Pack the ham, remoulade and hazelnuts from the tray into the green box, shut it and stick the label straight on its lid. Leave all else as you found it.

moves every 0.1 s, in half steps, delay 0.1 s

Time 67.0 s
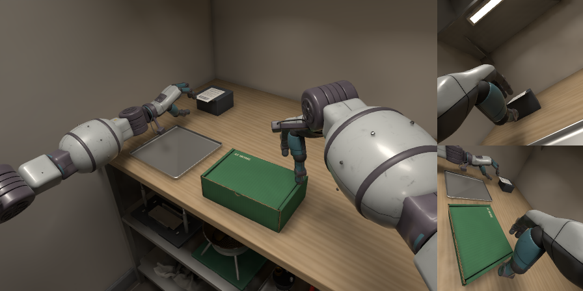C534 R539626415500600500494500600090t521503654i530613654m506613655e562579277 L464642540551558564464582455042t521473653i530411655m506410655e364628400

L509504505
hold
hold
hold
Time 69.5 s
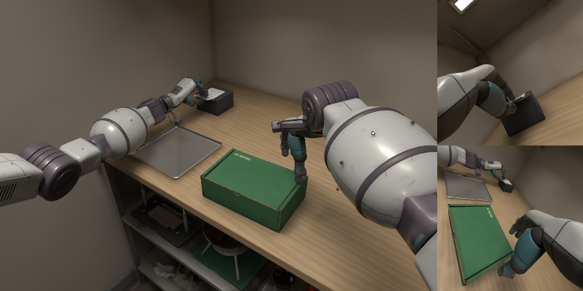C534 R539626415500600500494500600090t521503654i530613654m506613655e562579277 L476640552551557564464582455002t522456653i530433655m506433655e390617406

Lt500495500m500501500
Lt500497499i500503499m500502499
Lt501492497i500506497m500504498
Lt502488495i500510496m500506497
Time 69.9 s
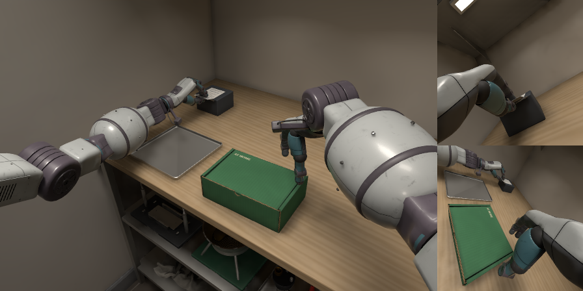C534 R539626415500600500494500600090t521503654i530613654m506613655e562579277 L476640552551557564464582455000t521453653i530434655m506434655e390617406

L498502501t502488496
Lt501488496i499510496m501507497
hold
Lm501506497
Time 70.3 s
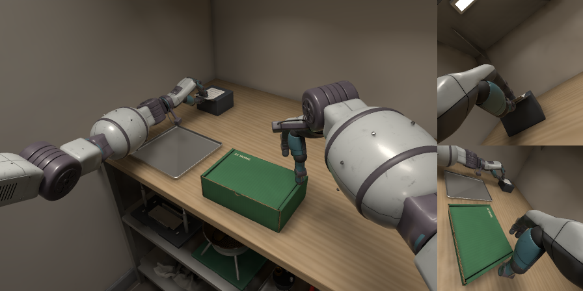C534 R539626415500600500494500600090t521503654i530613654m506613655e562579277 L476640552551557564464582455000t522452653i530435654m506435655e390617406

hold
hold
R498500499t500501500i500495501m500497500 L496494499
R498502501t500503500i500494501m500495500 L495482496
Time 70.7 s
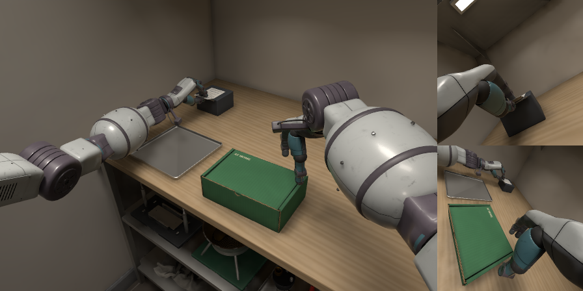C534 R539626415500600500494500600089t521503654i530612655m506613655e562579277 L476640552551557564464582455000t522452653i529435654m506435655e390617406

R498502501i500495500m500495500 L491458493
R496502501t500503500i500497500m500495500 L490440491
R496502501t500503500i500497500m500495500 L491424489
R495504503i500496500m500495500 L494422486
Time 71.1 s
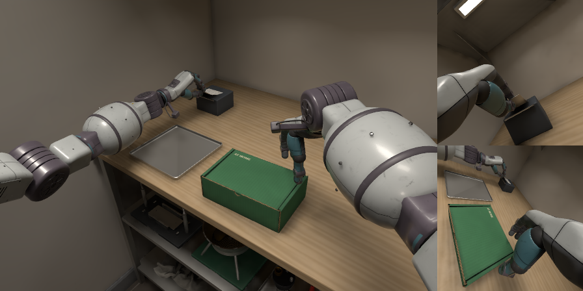C534 R538627416500600500494500600079t521506654i530606655m506606655e562579278 L474629551551557564464582455000t522452652i529436654m506435654e378616408

R497506503t500503500i500496500m500495500 L497422474
R497504503t500503500i500496500m500495500 L505428460500502500500
R498504501t500503500i500496500m500495500 L516452436
R496502501t500503500i500496500m500495500 L530474415
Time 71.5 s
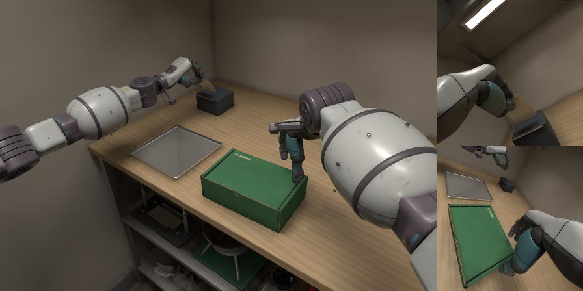C534 R538628416500600500494500600070t521510654i529601655m506600655e561580278 L475615543551557565465582455000t522452652i529436654m506435654e359606414

R498504501t500504500i500495500m500495500 L540492401
R497504503i500495500m500494500 L545494398500500500500e459494499
R497504503t500504500i500494500m500494500 L545494396e468496497
R497504503t500504500i500494500m500494500 L543494396e476502496
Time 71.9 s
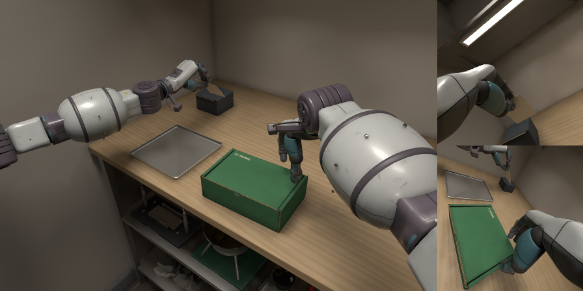C534 R537628417500600500494500600059t521514654i529595655m506592655e561580279 L483614522550557565465582455000t522452652i529436654m506436654e349605414

R497504503t500504500i500494500m500494500 L542492395e483506493
R497504503t500505500i500494500m500494500 L539492397500500500500e490508493
R495504503t500505500i500494500m500494500 L540494395e493510494
Rt500506500i500494500m500494500 L540496395e500514494
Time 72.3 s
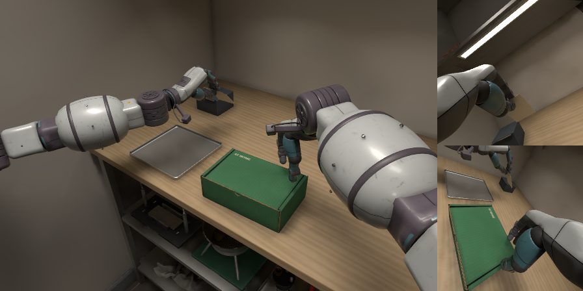C534 R537629417500600500494500600046t521519654i529587655m506585655e561580279 L491613501550557565465582455000t522452652i529436654m506436654e347607412

R498504501t500506500i500494500m500494500 L540496393500500500500e506518493
R498500501t500506500i500494500m500494500 L538494392e510518493
R498502501t500506500i500493500m500494500 L536496392500498500500e515520492
Rt500507500i500493500m500494500 L536496394e522522489
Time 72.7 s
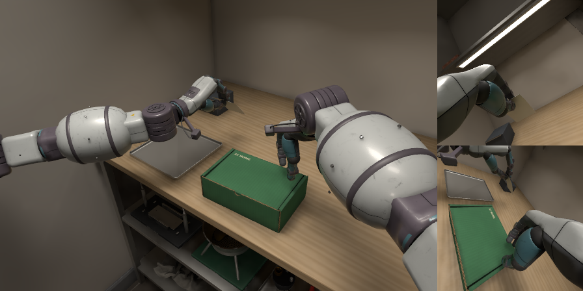C534 R536630417500600500494500600031t521527654i529579655m506577655e561581280 L498612479550557565465582455000t522452652i529436654m506436654e348610411

Rt500507500i500493500m500494500 L538496394e528524489
Rt500507500i500493500m500494500 L538496394e530526488
Rt500507499i500493499m500494499 L536498392e534530489
Rt500507499i500493499m500494499 L536498392e539530486
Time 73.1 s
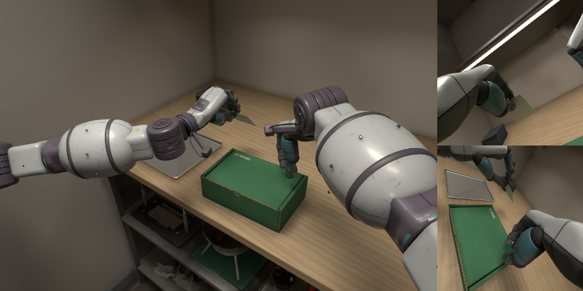C534 R536630418500600500494500600014t522535654i529570655m506569655e561581280 L506611457550557565465582455000t522452652i529436654m506436654e354616408

Rt500506500i500494500m500495500 L534500393500498500500e544532483
Rt500504500 L534500393e547532482
Rt500505500 L530508392e546536477
Rt500505500 L525514397e542538474
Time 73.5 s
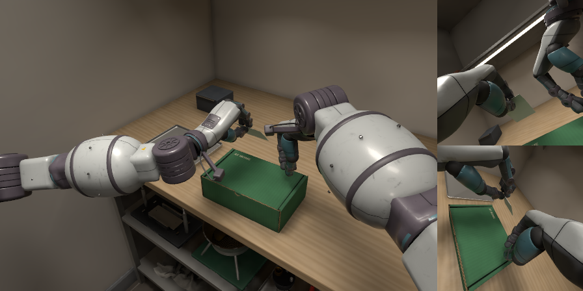C534 R536630418500600500494500600001t522543653i529564655m506564655e561581280 L513612433549557566466582454000t522452652i529436654m506436654e363623405

Rt500505500 L517528417e528536473
Rt500505500 L509544444e515532475
Rt500505500 L502552471e502526480
Rt500505500 L496550486e492520483
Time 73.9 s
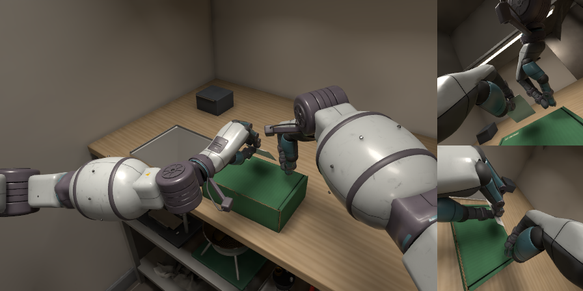C534 R536630417500600500494500600000t522547653i529564655m506564655e561581280 L514619423549557566466582454000t522452652i529436654m506436654e366629400

Rt500503499i500498499m500499499 L493542494e489514487
Rt501510496i500492497m500497498 L492540492e487514486
Rt500505498i500496498m500499499 L489540487e487514486
Rt500502499i500498499 L488538484e487516486
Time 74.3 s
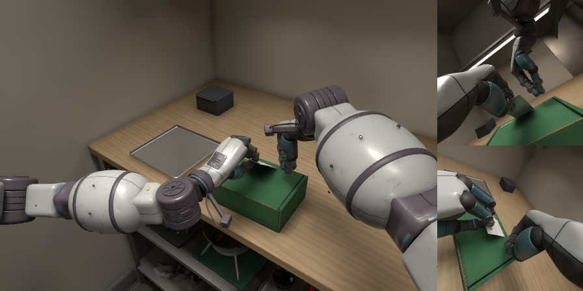C534 R536630418500600500494500600000t521550653i530564655m506563653e561581280 L513627421549557566466582455000t522452652i529436654m506436654e364632397

L488536484e487514486
Ri500497499 L489534487e489512489
L493526490
L496518493
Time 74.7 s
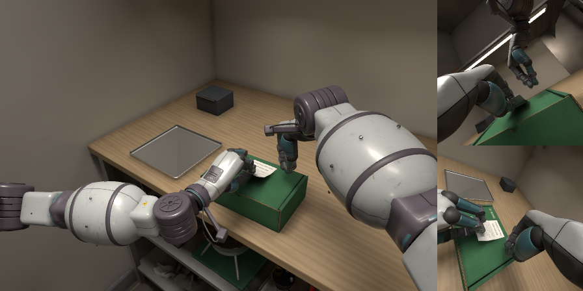C534 R536630418500600500494500600000t521549653i530564655m506563653e561581280 L510635418549557566466582455000t522452652i529436654m506436654e361635395

L499508498
hold
hold
hold
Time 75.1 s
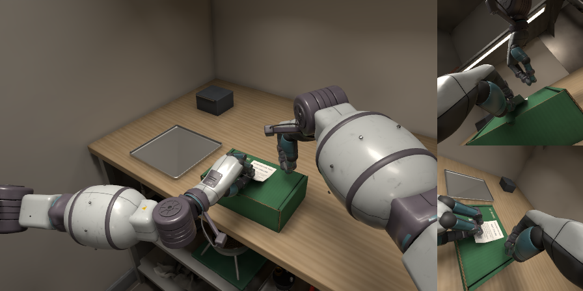C534 R536630418500600500494500600000t521549653i530564655m506563653e561581280 L510635418549557566466582455000t522452652i529436654m506436654e361635394

hold
hold
L500498500
hold
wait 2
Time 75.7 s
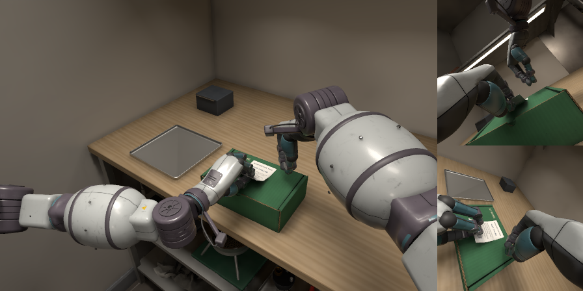C534 R536630418500600500494500600000t521549653i530564655m506563653e561581280 L510635418549557566466582454000t522452652i529436654m506436654e361635394

R481504516
R460508531e488500536
R439514547e479504554
R433516554e473508561
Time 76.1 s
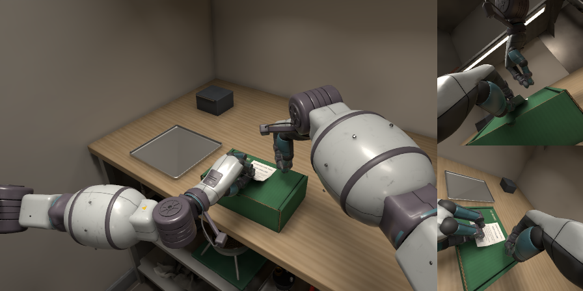C534 R531631421500600500494500600000t521549653i530564655m506563653e558581286 L510635417549557566466582455000t522452652i529436654m506436654e361635394

R439530549e470516554
R455542535
R479538517
R492526506
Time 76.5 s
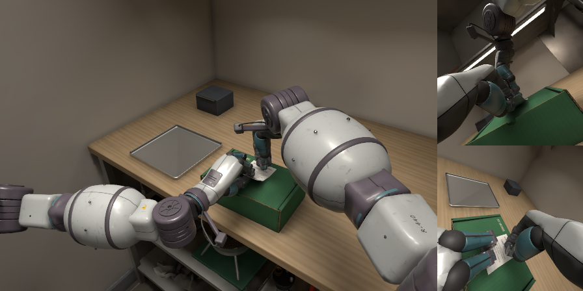C534 R520637430500600499494501600000t521549653i530564655m506563654e553585294 L510635418549557566466582454000t522452652i529436654m506436654e361635394

R501514498
Rt502511497i500492497m500497499
Rt503521493i499485494m500494498
Rt504525490i499482492m501493497
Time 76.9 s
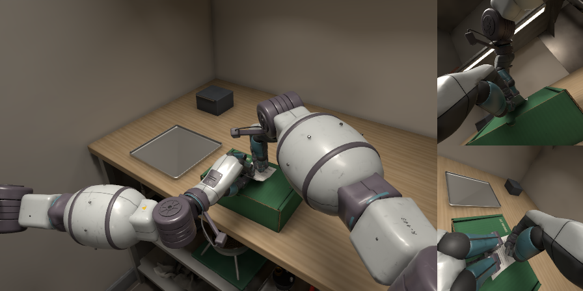C534 R520638431500600500494500600000t521551652i530564655m506562653e553585294 L510635417549557566466582455000t522452652i529436654m506435654e361635394

hold
Rt504523490 L502498501t500494498i500504499m500503499
Ri496485493m500495497 L502494501t501500500i500501500m500500501
L501492502t500501500i500499500m500499500
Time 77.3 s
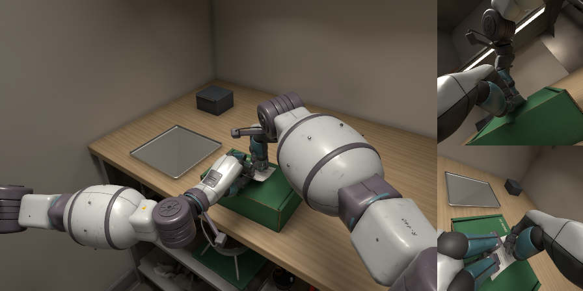C534 R520638431500600501494499600000t521553652i533562654m507561653e553586294 L510635417549557566466582455000t521452653i529436654m506435654e361635394

L499492502
L500494500t500501500i500499500m500498500
L502494501i500498500m500498500
Lt500505500i500495500m500495500
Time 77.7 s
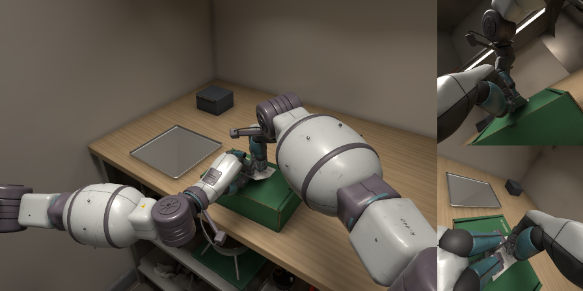C534 R519638430500600500494500600000t520553652i530563654m506561653e553586294 L510634417549557566466582454000t522455653i529435654m506434655e361635394

L501496498t500508500i500490500m500491500
L499498498t500509499m500492500
Lt500506499
L497500495t500504499
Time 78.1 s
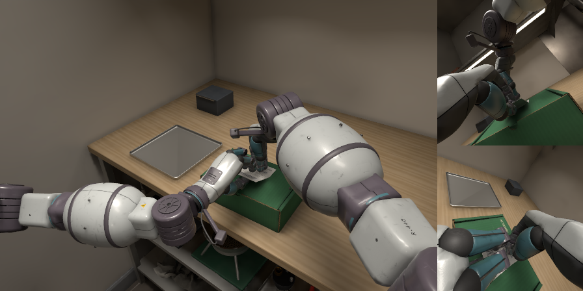C534 R519638430500600500494500600000t520553652i530563654m506561653e553586294 L510633418549557566466582455019t522464653i529425654m506425654e361635394

Lt500501500
L497498495
L497498495t500498500
L497498495
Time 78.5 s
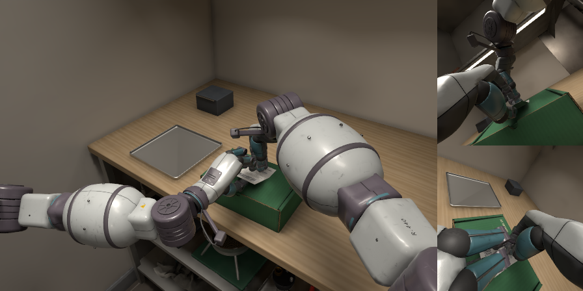C534 R519638430500600500494500600000t520553652i530563654m506561653e553586294 L510633417549557566466582455022t521466653i529424654m506424654e361635394

Lt500497500
L499498496
L497500495t501497500
L497500495
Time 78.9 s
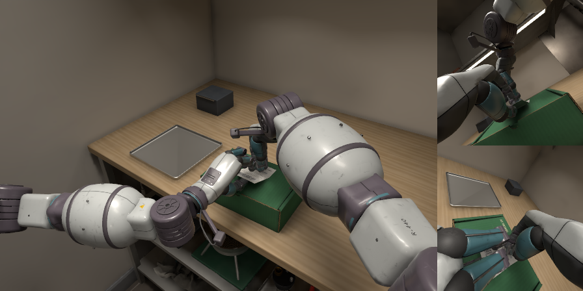C534 R519638430500600500494500600000t520553652i530563654m506561653e553586294 L510633417549557566466582455019t521464653i529424654m506424654e361635394

L497500495
L498500493
L494500490
L490498485
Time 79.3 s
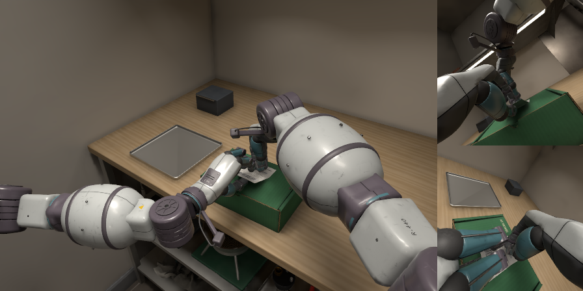C534 R519638430500600500494500600000t520553652i530563654m506561653e553586294 L509633416549557566466582455018t521463653i529424654m506424654e360635394

L486498477e492502500
L486498477
L491500487
L499502498t499499500
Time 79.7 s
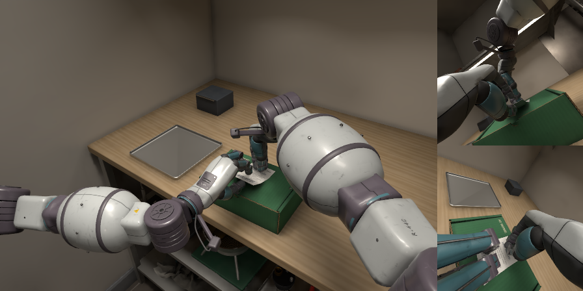C534 R519638430500600500494500600000t520553652i530563654m506561653e553586294 L507633412549557566466582455017t522462653i529424654m506424654e359636394

hold
Lt500498500
Lt500499500
hold
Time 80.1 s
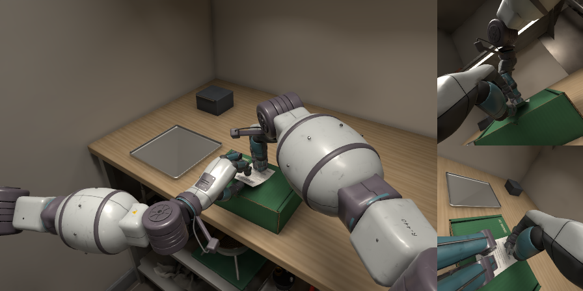C534 R519638430500600500494500600000t520553652i530563654m506561653e553586294 L507633412549557566466582455016t521461653i529424654m506424654e359636393

L501502502
hold
hold
L500502500
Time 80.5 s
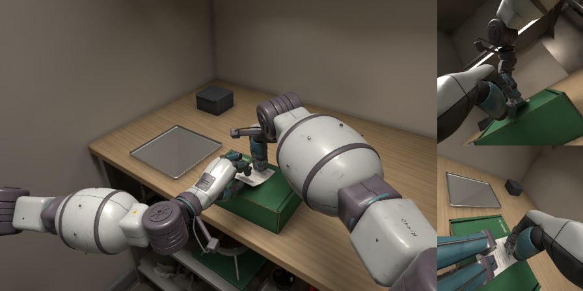C534 R519638430500600500494500600000t520553652i530563654m506561653e553586294 L507633412549557566466582455016t521460653i529424654m506424654e359636393

hold
L499502498
hold
L499502498
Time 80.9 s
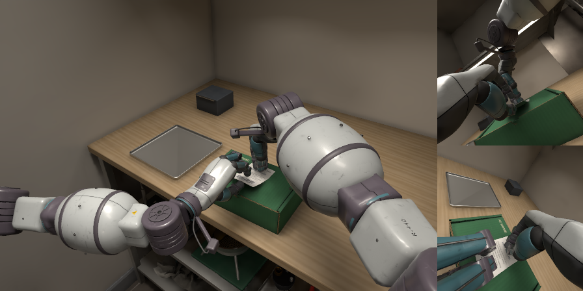C534 R519638430500600500494500600000t520553652i530563654m506561653e553586294 L506633412549557566466582455016t521460653i529424654m506424654e358636393

hold
L498502499
L498500499
L499500498
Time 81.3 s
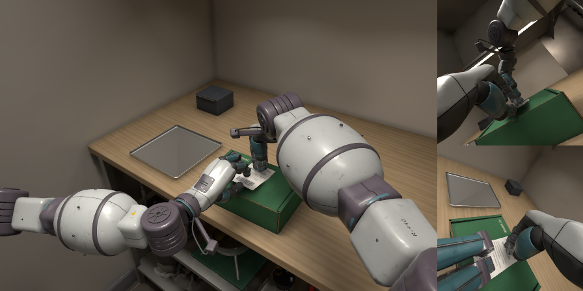C534 R519638430500600500494500600000t520553652i530563654m506561653e553586294 L506633411549557566466582455016t521460653i529424654m506424654e358636393

L497500495
L495502495
L495502495
L497502495
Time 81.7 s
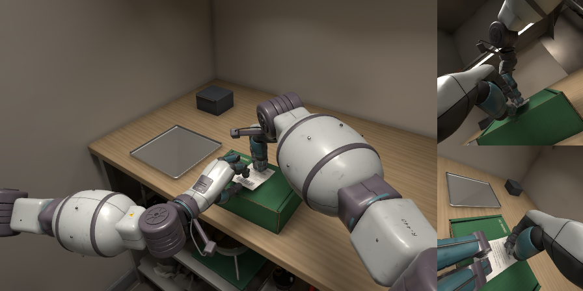C534 R519638430500600500494500600000t520553652i530563654m506561653e553586294 L505633410549557566466582455016t521460653i529424654m506424654e357637393

hold
hold
hold
R492510498 L495498496t500504500i500496500m500496500
